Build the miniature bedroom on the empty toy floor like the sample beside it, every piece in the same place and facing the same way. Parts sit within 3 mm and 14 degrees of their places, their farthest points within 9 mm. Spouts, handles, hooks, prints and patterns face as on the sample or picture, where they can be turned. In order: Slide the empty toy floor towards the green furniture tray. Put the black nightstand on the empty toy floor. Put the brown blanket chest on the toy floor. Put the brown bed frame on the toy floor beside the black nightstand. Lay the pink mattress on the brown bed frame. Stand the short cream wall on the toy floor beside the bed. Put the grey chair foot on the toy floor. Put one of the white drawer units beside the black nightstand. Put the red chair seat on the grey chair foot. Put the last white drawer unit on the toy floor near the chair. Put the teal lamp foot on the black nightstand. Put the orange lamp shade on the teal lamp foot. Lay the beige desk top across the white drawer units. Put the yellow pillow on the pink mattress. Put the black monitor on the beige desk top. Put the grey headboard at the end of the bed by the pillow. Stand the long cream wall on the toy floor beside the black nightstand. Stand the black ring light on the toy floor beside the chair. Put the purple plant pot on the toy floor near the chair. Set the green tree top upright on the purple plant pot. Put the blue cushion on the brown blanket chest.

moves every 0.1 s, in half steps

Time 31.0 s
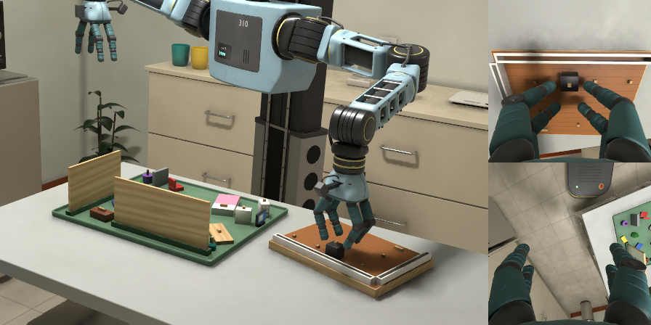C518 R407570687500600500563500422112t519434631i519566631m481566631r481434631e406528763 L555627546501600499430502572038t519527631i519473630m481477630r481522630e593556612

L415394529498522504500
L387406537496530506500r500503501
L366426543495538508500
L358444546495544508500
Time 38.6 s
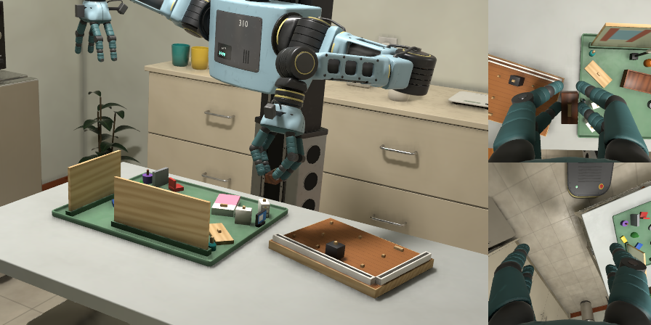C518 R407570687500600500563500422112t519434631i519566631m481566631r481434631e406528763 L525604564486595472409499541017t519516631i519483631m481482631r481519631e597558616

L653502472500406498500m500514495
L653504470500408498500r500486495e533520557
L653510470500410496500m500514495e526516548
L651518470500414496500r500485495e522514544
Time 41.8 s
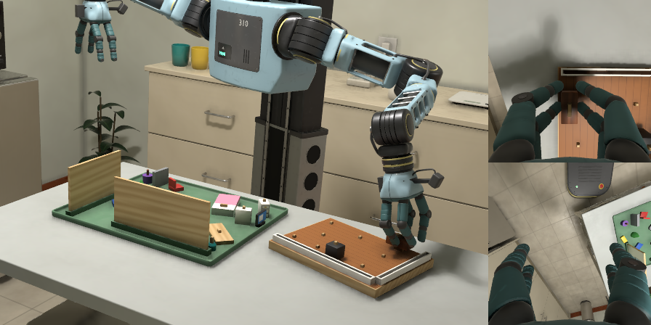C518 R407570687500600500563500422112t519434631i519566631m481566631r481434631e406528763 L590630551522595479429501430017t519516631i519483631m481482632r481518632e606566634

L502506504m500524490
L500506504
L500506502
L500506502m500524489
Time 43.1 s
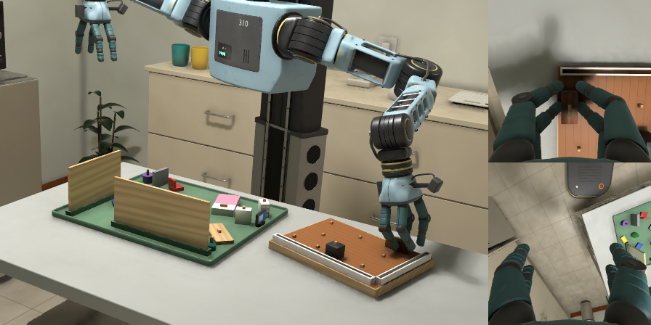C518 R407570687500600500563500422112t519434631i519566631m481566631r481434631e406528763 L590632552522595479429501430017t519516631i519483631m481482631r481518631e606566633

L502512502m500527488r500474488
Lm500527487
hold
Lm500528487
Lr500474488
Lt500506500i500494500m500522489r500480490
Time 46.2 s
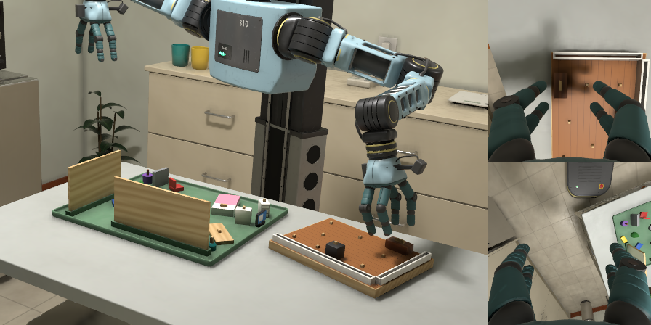C518 R407570687500600500563500422112t519434631i519566631m481566631r481434631e406528763 L578623555520596479429500430066t519541631i519459631m481459631r481541631e606565633

L354490548509498507500e474496448
L352496548509496509500e469488439
L352498548509496509500e460484430
L352498548509496511500e454464424
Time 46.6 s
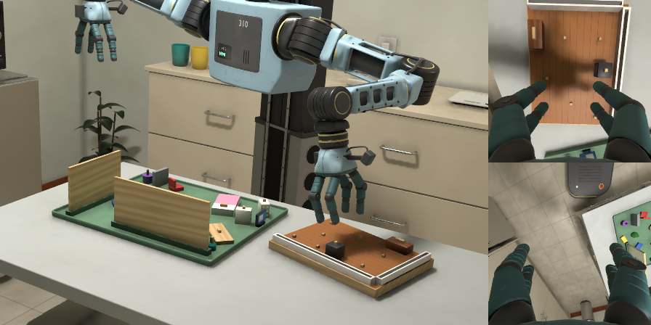C518 R407570687500600500563500422112t519434631i519566631m481566631r481434631e406528763 L553623563517597484430500428066t519541631i519459631m481459631r481541631e601564623

L351498550509498511500e443450417
L351498550509498511500e431442414
L349500550509498511500
L349500550511496513500
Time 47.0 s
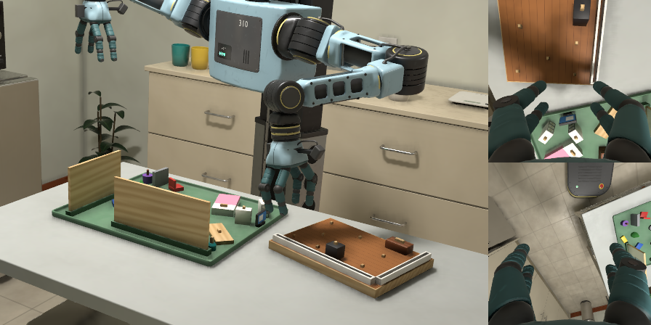C518 R407570687500600500563500422112t519434631i519566631m481566631r481434631e406528763 L531622569513598488431500427066t519541631i519459631m481459631r481541631e590555609

L351500550511496513500
L351498550511496513500
L351498550509498511500
L351498550507498511500
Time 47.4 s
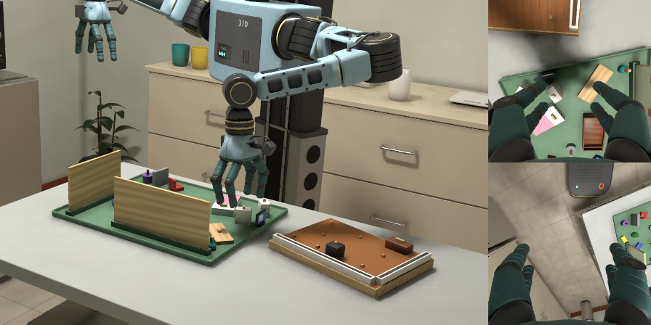C518 R407570687500600500563500422112t519434631i519566631m481566631r481434631e406528763 L503622578506600494433500426066t519541631i519459631m481459631r481541631e572548597

L351500550507498511500e368468465
L354502548507498511500
L370510543505498508500
L393522537505498506500
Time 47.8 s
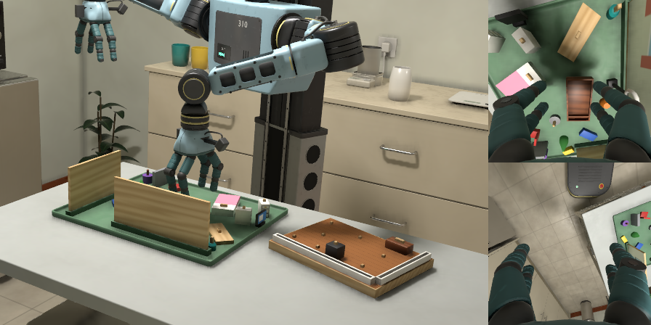C518 R406570687500600500563500422112t519434631i519566631m481566631r481434631e406528763 L478623586502600498434500425066t519541631i519459631m481459631r481541631e550544592

L432534524
L465538513
L490530505500500504500
L500518502
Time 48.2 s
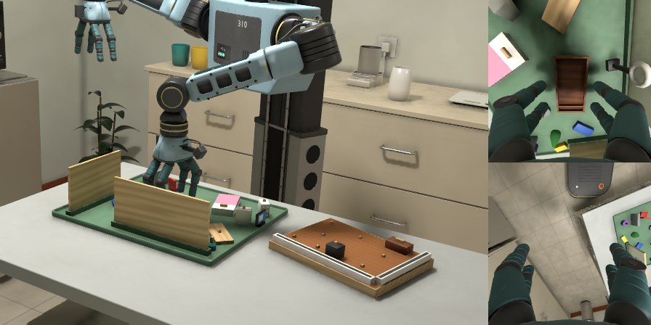C518 R406570687500600500563500422112t519434631i519566631m481566631r481434631e406528763 L469628589501600500434501425066t519541631i519459631m481459631r481541631e540545592

hold
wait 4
L502500500
hold
hold
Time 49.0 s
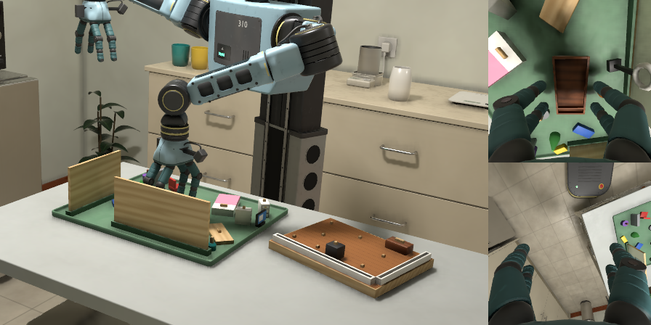C518 R406570687500600500563500422112t519434631i519566631m481566631r481434631e406528763 L469630589500600500434500425066t519541631i519459631m481459631r481541631e541546592

L500516498500498500500
L500532498
L500542498
L500536500500498500500
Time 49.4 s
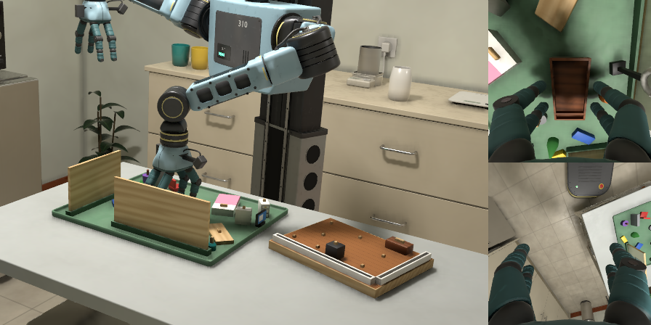C518 R406570687500600500563500422112t519434631i519566631m481566631r481434631e406528763 L469634588500600500435500424066t519541631i519459631m481459631r481541631e539548592

L502524500
hold
L502502502
hold
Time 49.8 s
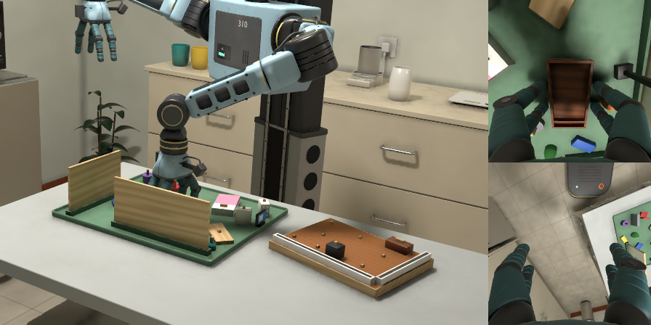C518 R406570687500600500563500422112t519434631i519566631m481566631r481434631e406528763 L469637588500600500435500424066t519541631i519459631m481459631r481541631e538549592

hold
Lt500495500i500505500m500505500r500495500
hold
Lt500495500m500505500r500495500
Lt500495500i500505500m500505500r500495500
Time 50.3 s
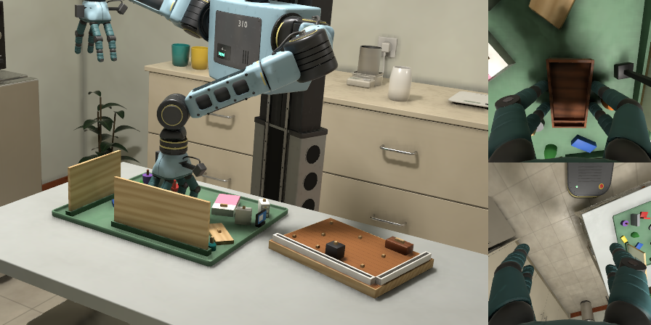C518 R406570687500600500563500422112t519434631i519566631m481566631r481434631e406528763 L469637588500600500435500424059t519537631i519462631m481462631r481538631e538549592

Lt500499500i500502500m500502500r500498500
Lt500494499i500510499m500510499r500491499
Lt500488498i500518497m500518497r500482497
Lt500485497i500523495m500523495r500477495
hold
Lr500479495
L502492500t500487498i500521496m500521496r500480496
L502474500t500488498i500520496m500520496r500481496
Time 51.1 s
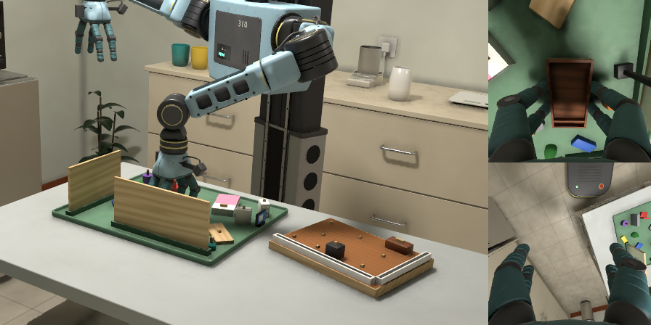C518 R406570687500600500563500422112t519434631i519566631m481566631r481434631e406528763 L469637588500600500435500424053t519534630i519465631m481465631r481534631e538549592

L502452502m500519496
L502428502i500519496r500482496
L506414500t500489498
L527422488500492500500e536470501
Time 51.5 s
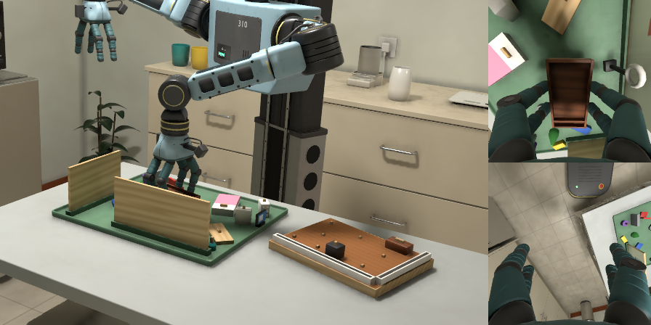C518 R406570687500600500563500422112t519434631i519566631m481566631r481434631e406528763 L470625588500600500435500424053t519534630i519465631m481465631r481534631e542545592

L556444475500484500500
L594470456500470500500
L621488442500458498500
L640496435500448498500
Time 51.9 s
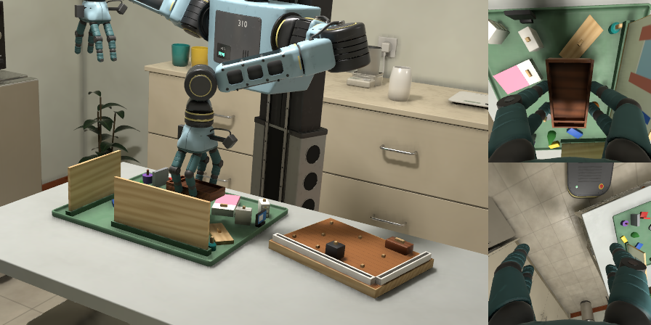C518 R406570687500600500563500422112t519434631i519566631m481566631r481434631e406528763 L485620580499600500451499413053t519534630i519465631m481465631r481534631e556544593

L644498432500442498500
L646500434500436500500
L646500432500432498500
L648500432500430498500
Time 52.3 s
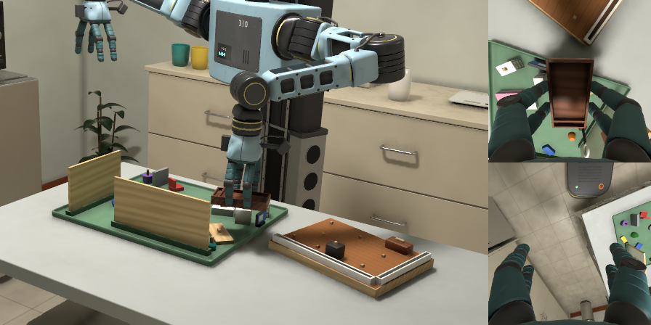C518 R407570687500600500563500422112t519434631i519566631m481566631r481434631e406528763 L510620569499600500486500401053t519534630i519465631m481465631r481534631e576549599

L648498432500428498500
L648500432500428498500
L646500430498428498500e553526544
L648500430498432498500e543526540
